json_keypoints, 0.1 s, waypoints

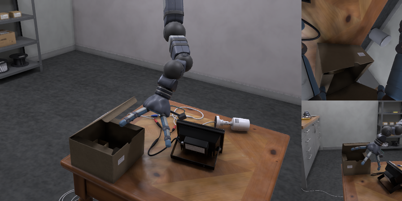R 491 199 121, 56 -10 -83, 76 -35 55, 150, tips 0 -112 127, 115 0 129, 0 114 129, -116 1 127. Camera 1224 639 678, -78 -45 -44, -52 86 4
{"arm": {"points": [424.5, 210.3, 220.4, 426.6, 228.3, 74.4, 555.6, 168.9, 168.1], "thumb": [0.0, -112.2, 127.4], "index": [114.6, 0.0, 128.6], "middle": [0.3, 114.2, 128.7], "ring": [-116.4, 0.9, 126.9]}}

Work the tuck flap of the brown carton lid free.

{"arm": {"points": [443.8, 202.7, 231.3, 470.2, 235.3, 90.4, 567.0, 135.0, 187.9], "thumb": [0.0, -113.1, 126.5], "index": [113.8, 0.0, 128.5], "middle": [0.2, 114.8, 128.8], "ring": [-111.9, -2.0, 130.5]}}
